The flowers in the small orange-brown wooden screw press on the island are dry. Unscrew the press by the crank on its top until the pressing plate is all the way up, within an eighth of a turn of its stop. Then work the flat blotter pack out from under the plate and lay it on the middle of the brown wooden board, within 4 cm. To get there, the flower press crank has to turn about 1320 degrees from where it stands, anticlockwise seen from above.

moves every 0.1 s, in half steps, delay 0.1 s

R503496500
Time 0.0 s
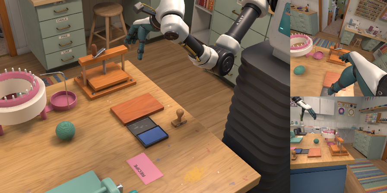C537 R491647512467594486460500592096t515488623i521606624m504606625r487607622l472604602e568659516

Rt507504501i500503499m500501500
Rt537527501i501509496m500509499r500504499
Rt558557487i503525486m500522495r499513495l497504497
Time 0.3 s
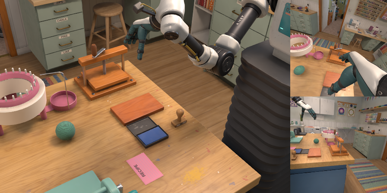C537 R491647512468594486460500592096t519490624i521607624m504607625r487607622l472604602e568659516

Rt550582467i505530479m500539482r497528485l494509493
Rt511588453i505530475m500535479r496531480l490516486
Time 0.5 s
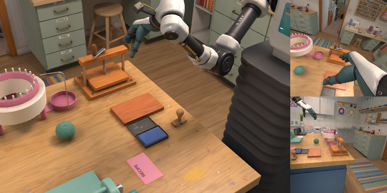C537 R491647512468594486460500592089t552512624i522615620m504616624r487612620l471605602e568659516

Rt486562464i503516485m501522484l491516485
Rt479531482i501505495m501507493r498509492l494508492
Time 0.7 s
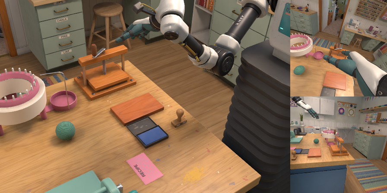C537 R491647512468594486460500592045t577583585i526638603m504648607r484638605l465614595e568659516

Rt489508497i499498502m500499501
Rt495494505i493474520m499473518r500491508l499499500
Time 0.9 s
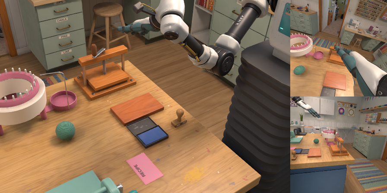C537 R491647512468594486460500592031t561600577i526641601m505651604r483642601l462618591e568659516

Rt492479511i491442527m499427517r502447520l502477512
Rt482465511i493422519m501401482r505408498l510438505
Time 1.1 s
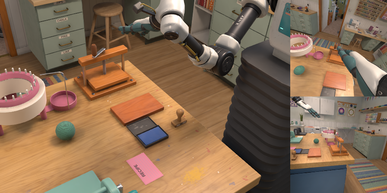C537 R491647512468594486460500592018t558597581i522626614m504635616r483636606l461616593e568659516

Rt471457501i497439506m503424453r507413458l515425476
Rt471463494m502466455r506452450l512448458
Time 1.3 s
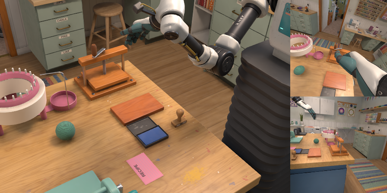C537 R491647512468594486460500592000t546575588i517573629m505559609r485566614l469572604e568659516

Rt482478493i501485497l507483464
Rt490490495i500492498m500499494r500499491l503499484
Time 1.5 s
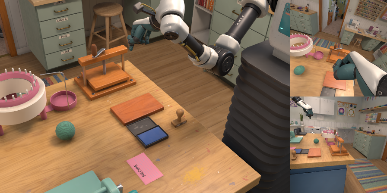C537 R491647512468594486460500592000t528550585i517555627m506544578r490540574l476538570e568659516

Rr500500495l501501494
R499500504502500501500t498498499i500498499
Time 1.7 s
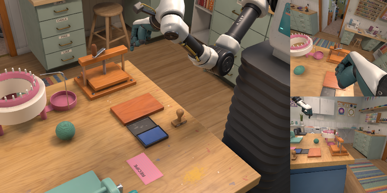C537 R491647512468594486460500592000t523546582i517551625m506543575r490540570l477538562e568659516

R492504514504498501500i500499500
R476512529507496500500
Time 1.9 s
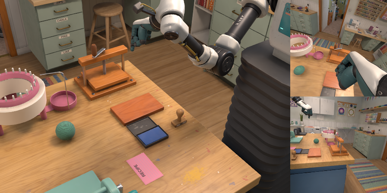C537 R491647512467594487460499591000t522545580i517547624m506543575r490540567l478539560e567660517

R461518546510496503500
R446522559513494502500
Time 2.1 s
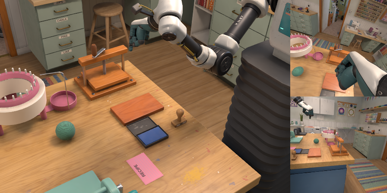C537 R488649516468594489458496591000t521544581i517548624m506543575r490540567l478539560e565661521

R437524568518492503500
R432524571519490502500
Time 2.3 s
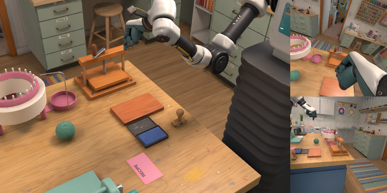C537 R481651522467594493456492589000t521544581i517548625m506543575r490540567l478539560e561663527

R432522571519488502500
R431518573519488502500
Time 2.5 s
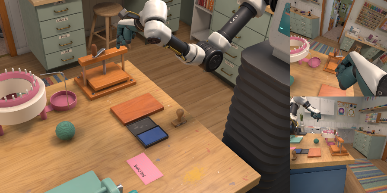C537 R476654528467594497454487588000t521544581i517548625m506543574r490540567l478539560e560663531

R431516573520488500500
R432516574518488499500
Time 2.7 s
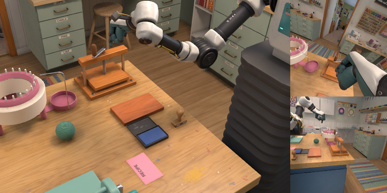C537 R468656536467594501450481584000t521544581i517548625m506543575r490540567l478539560e556664538

R433514577516488499500
R435516581514488498500
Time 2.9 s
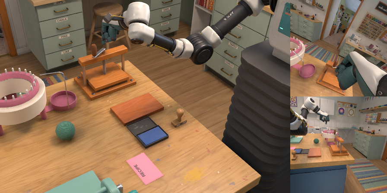C537 R461658544468594506446476581000t521544581i517548625m506543575r490540567l478539560e553663544

R438514583515488496500
R445514581515488496500
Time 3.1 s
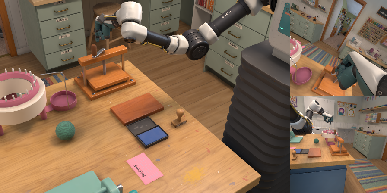C537 R454660552468594510443473577000t521544581i517548625m506543575r490540567l478539560e550661550

R453512572512490497500
R466514555508494499500
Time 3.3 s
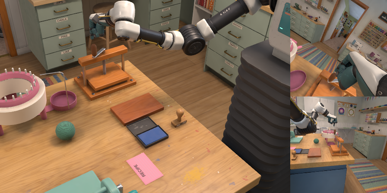C537 R447662561470594514439470573000t521544581i517548625m506543574r490540567l478539560e547660556

R478512536506496499500
R491508518506496499500
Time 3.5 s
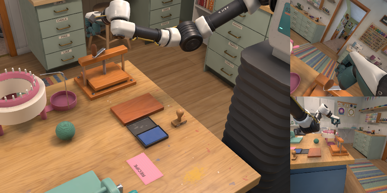C537 R443665568471594516437468570000t521544581i517548625m506543574r490540567l478539560e546658560

R498500509
hold
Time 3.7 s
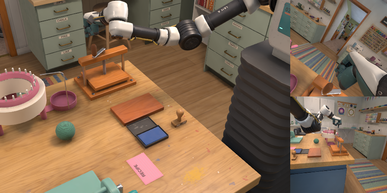C537 R442666570471594517436467569000t521544581i517548625m506543574r490540567l478539560e545658560

R504496498
hold
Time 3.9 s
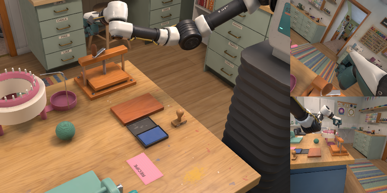C537 R442666570471594518435467569000t521544581i517548625m506543574r490540567l478539560e546658561

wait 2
R504494498
R507492498
hold
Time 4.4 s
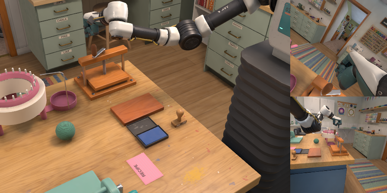C537 R442666570471594518435467569000t521544581i517548625m506543574r490540567l478539560e546658561

hold
hold
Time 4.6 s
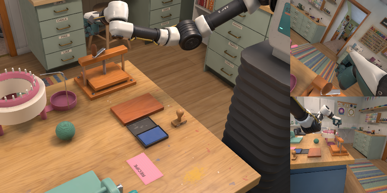C537 R442665569471594518435467569000t521544581i517548625m506543574r490540567l478539560e546658561

R502514497
R504532495499500502500
R508542489
